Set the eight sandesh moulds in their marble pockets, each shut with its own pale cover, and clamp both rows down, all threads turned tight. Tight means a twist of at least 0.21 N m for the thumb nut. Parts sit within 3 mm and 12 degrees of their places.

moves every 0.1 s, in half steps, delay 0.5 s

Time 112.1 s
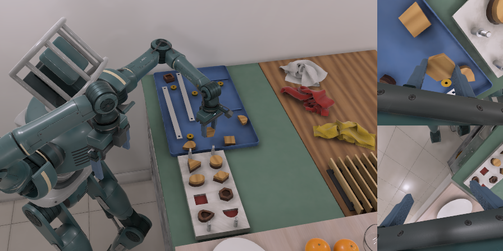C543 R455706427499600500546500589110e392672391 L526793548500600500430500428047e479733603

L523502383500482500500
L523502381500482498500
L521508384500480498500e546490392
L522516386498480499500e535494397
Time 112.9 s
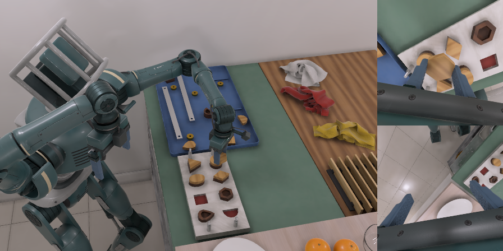C543 R455706427499600500546500589110e392672391 L535787499500600501454501411047e509725564

L503524495
hold
hold
hold
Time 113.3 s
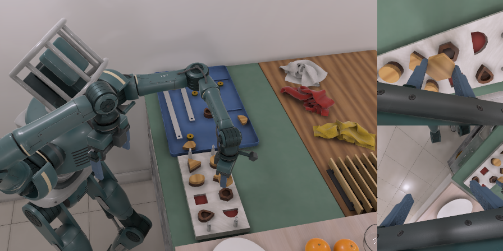C543 R455706426499600500546500589110e392672391 L539795478501600501465501406047e513728547

hold
hold
L500500502
hold
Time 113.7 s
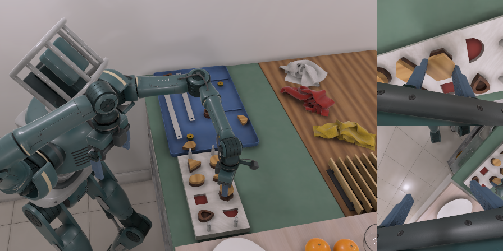C543 R455706427499600500546500589110e392672391 L540798477501600500466501406047e513729546

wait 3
L500504500
L500510500
L500512500
L500510500
L500510498
L500512498
L500512500
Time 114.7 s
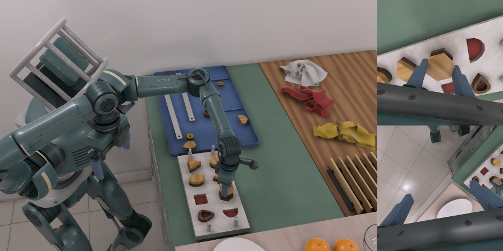C543 R455706427499600500546500589110e392672391 L540799478501600500466501406047e513730546

L500508500
hold
hold
L500502500500500500510
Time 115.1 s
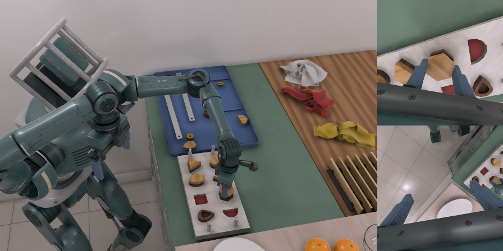C543 R455706427499600500546500589110e392672391 L539802477501600501466501406047e513731545

L500502500500500500509
hold
hold
L501486506
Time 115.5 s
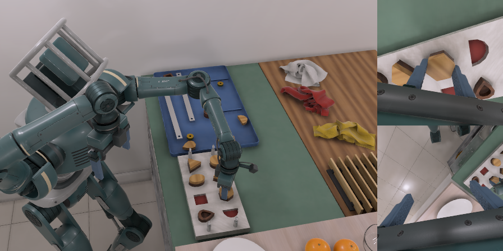C543 R455706427499600500546500589110e392672391 L539803477501600500466501406047e513731545

L499464513
L497450538500502500500
L492450576500506500500
L490458603498510500500
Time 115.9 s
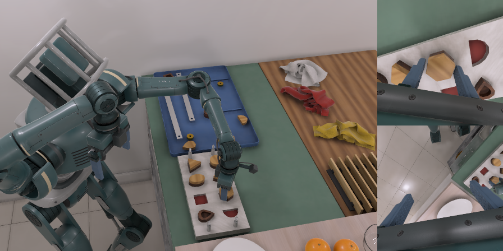C543 R455706427499600500546500589110e392672391 L539803477501600500466501406056e513732545

L488474618500514502500
L487490623500516502500
L486496627500516502500
L486500627500516500500e438508601
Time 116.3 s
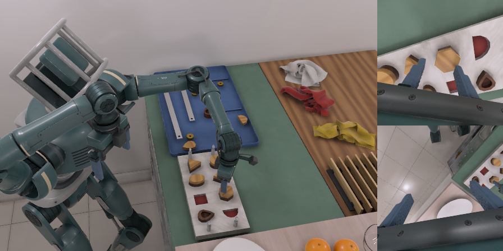C543 R455706426499600500546500589110e392672391 L538793489501600500463501407056e512727555

L487500625500516500500e432508593
L487500625500516502500
L486502627502516501500
L487502625502516500500
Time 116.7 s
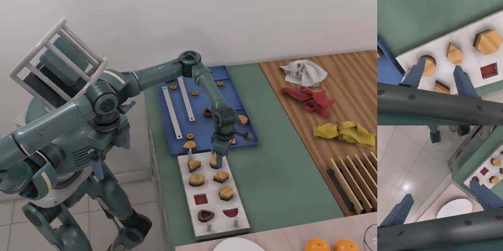C543 R455706427499600500546500589110e392672391 L536790512501600500454500411056e502728579

L487500623500518502500
L487500625500518502500
L487502625500516500500
L487506623500516500500e424522533
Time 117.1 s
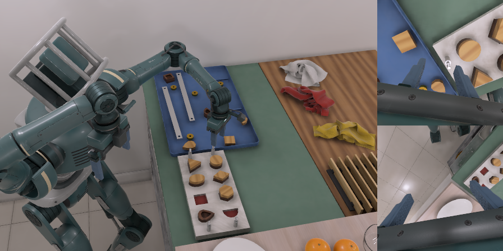C543 R455706427499600500546500589110e392672391 L533790539501600499444500417056e486731598

L487514625502516500500e434526524
L488528612502516500500
L490544593500514502500
L491550566500510502500
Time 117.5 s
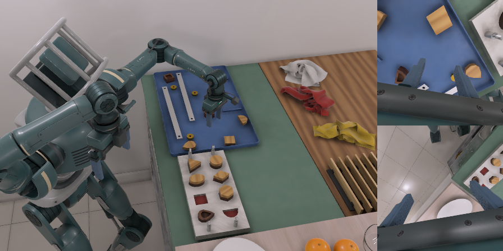C543 R455706427499600500546500589110e392672391 L530791566500600499434500425056e468735609

L496548536502506500500
L499534513
L500514502
hold
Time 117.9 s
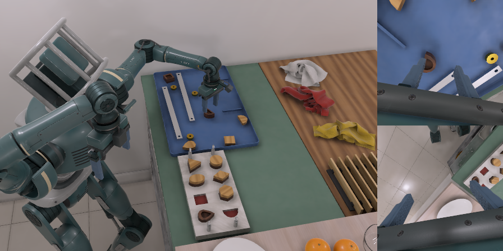C543 R455706427499600500546500589110e392672391 L527796590499600500426499433056e456739614

L500500500
hold
L500504500500500500491
L498512500
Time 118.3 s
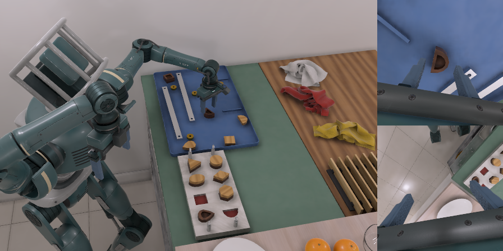C543 R455706427499600500546500589110e392672391 L526804595499600500424500435056e455739614

L498520499500502498500
L498522500
L500520500500500500500
L500516500
L500510500
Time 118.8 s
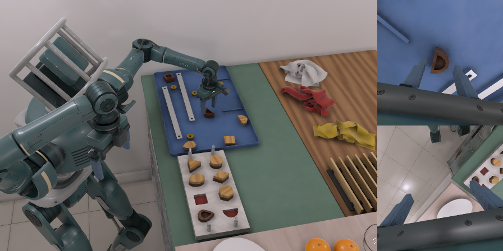C543 R455706427499600500546500589110e392672391 L526805595499600500424500435046e455738614

hold
hold
hold
L500500500500500500476
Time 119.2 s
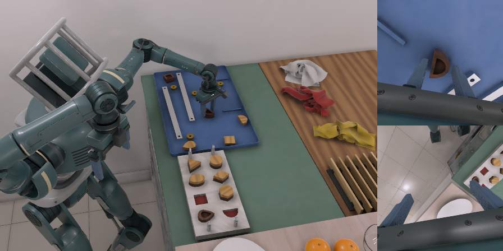C543 R455706427499600500546500589110e392672391 L526809595500600500423500436047e455738614

hold
hold
hold
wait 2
L501486498
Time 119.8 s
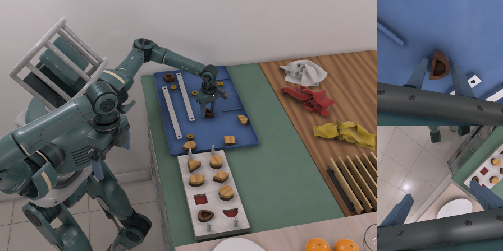C543 R455706427499600500546500589110e392672391 L526809595500600500423500436034e455738614

L501462496e494506501
L502436481500498500500e494506501
L504416458500492500500e508500498
L509416428500484500500e527492493
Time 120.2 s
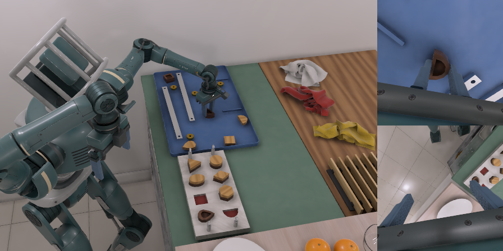C543 R455706427499600500546500589110e392672391 L526809595500600500423500436032e455738614

L511434401500478502500e548490486
L513460384500474502500
L515480377500474500500
L514492373498474500500
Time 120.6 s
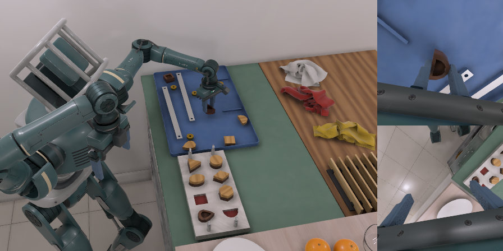C543 R455706427499600500546500589110e392672391 L526797590501600500425500434032e455739614

L514498373498472500500
L515500375500472500500
L515500377500472500500
L515500375498472500500e581476427
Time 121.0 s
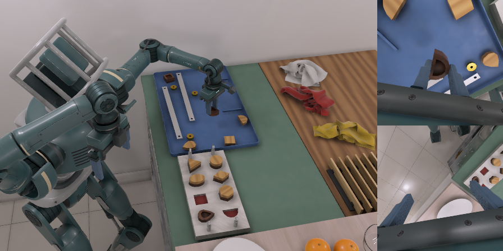C543 R455706427499600500546500589110e392672391 L529787567500600501438501421032e468736609

L514500373498472500500e577472420
L517498374500474498500
L515500375500474498500
L515500375500474500500
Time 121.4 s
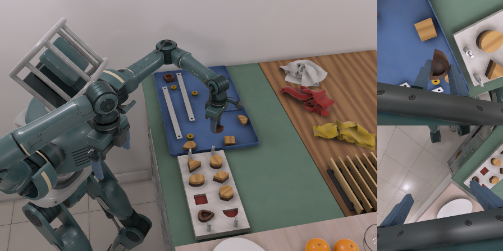C543 R455706427499600500546500589110e392672391 L533787536500600500458500409032e486731598

L515498375500472500500
L514500373500472500500
L514502373498474499500
L515508377498474499500e521496384
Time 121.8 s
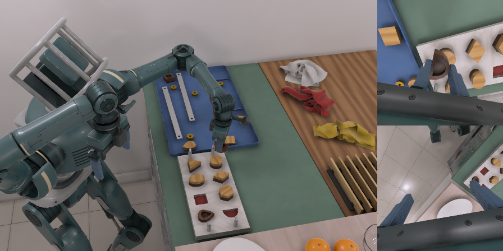C543 R455706427499600500546500589110e392672391 L536787509500600500477500403032e502726579

L515518377500472498500
L514532390500474498500
L511552411500478498500
L510558440498484499500
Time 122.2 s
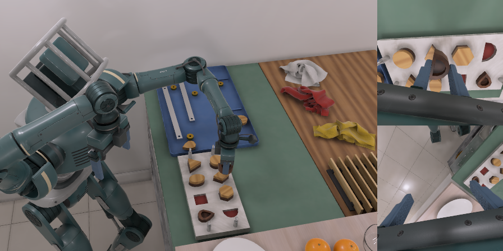C543 R455706427499600500546500589110e392672391 L539787485500600501495501400032e512725554

L506552472500490498500
L504536493
hold
hold
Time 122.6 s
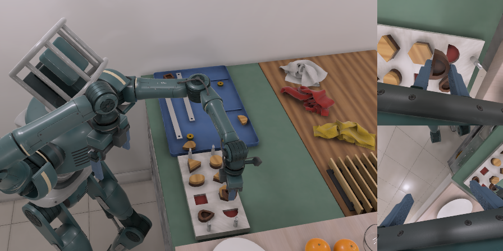C543 R455706426499600500546500589110e392672391 L542794461500600501513501401032e513728529

hold
L502502501
L502506501
L502510501
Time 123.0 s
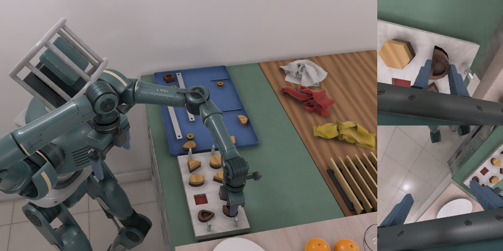C543 R455706427499600500546500589110e392672391 L543802457501600500518500402032e512733524

L502510501
L500508500
L500508500
L500510500
L500510500
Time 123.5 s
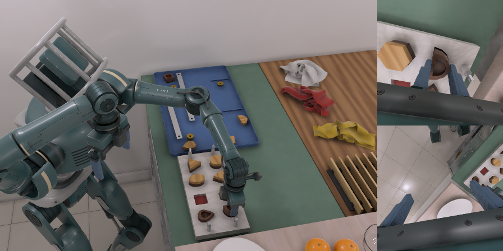C543 R455706427499600500546500589110e392672391 L543802458501600500518500402032e512733524

L500508500
L500508500
L500508500
hold
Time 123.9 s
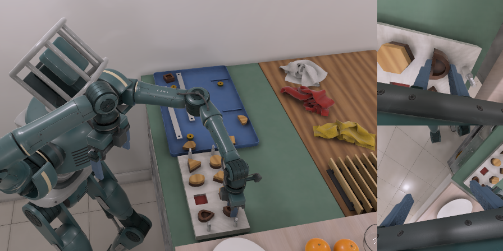C543 R455706427499600500546500589110e392672391 L543804458501600500518500402032e512734524

hold
L500500500
hold
hold
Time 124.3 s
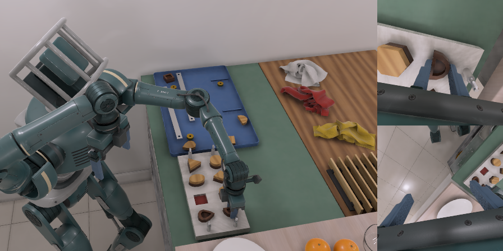C543 R455706427499600500546500589110e392672391 L543806458501600500518500402032e512735524

hold
L500502500500500500513
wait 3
L500498500
L499480504
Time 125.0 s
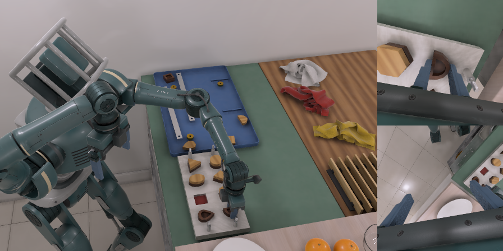C543 R455706427499600500546500589110e392672391 L543806458501600500518500402034e512735524

L497458511
L487442540498498500500
L477438576
L469448602500496500500
L464470614502496501500
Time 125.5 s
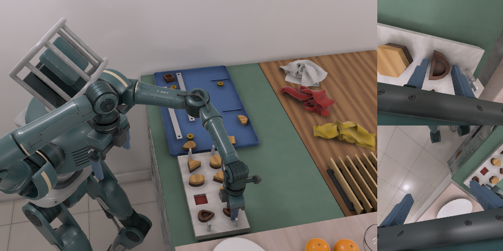C543 R455706427499600500546500589110e392672391 L543806458501600501518500402045e512734524

L462488622502496501500
L460496625500494502500
L460500623500494502500
L460502625500494502500
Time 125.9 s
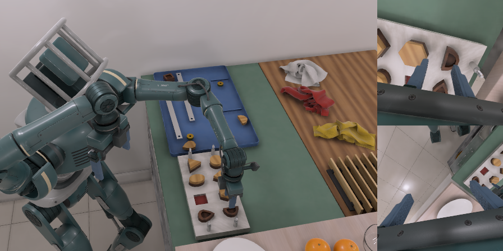C543 R455706427499600500546500589110e392672391 L540794469501600499519499402045e513727542

L460502625
L460502625502496501500
L462502622502494501500
L460502625500494502500
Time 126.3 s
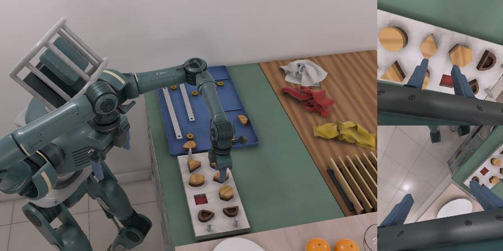C543 R455706427499600500546500589110e392672391 L531791495501600499523499403045e507726569

L460500623500496502500
L460500623502496501500
L462500622502494500500
L461502621500494500500e374538551
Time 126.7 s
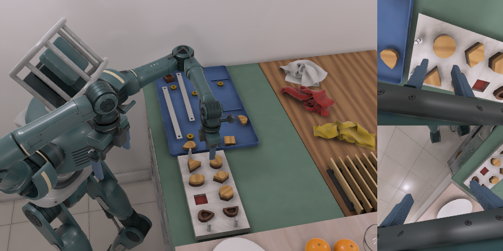C543 R455706427499600500546500589110e392672391 L522791524500600500527500404045e492730593

L460502623500496502500e376536538
L461502621500496502500e380532525
L460500623502494501500
L461500621500494500500
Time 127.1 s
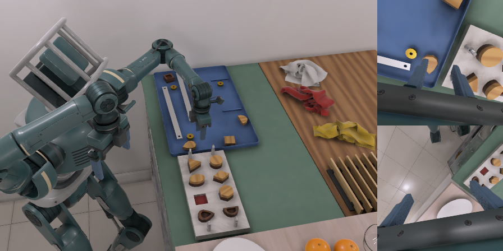C543 R455706427499600500546500589110e392672391 L514791547500600500530500405045e467735610

L462502622e406516496
L462500622500496500500e422510492
L463500620502494500500e436504491
L461502621502494501500e445482493
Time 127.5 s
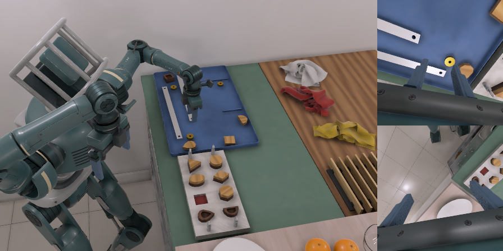C543 R455706427499600500546500589110e392672391 L506791574500600499534499406045e441742616

L461500621500494502500e455468494
L462500622500494500500e466480494
L464500622e478494495
L463502620502496500500e491496498
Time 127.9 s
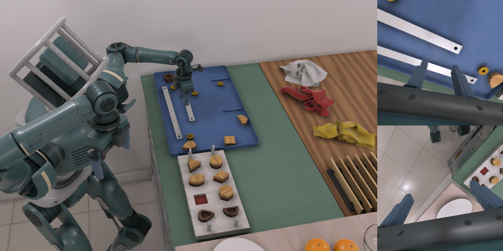C543 R455706427499600500546500589110e392672391 L497791600500600499537499407045e423745614

L463508620502494500500e500498500
L465518618502494500500e509500502
L468534606502496500500e520504505
L476548586502496500500e526512506
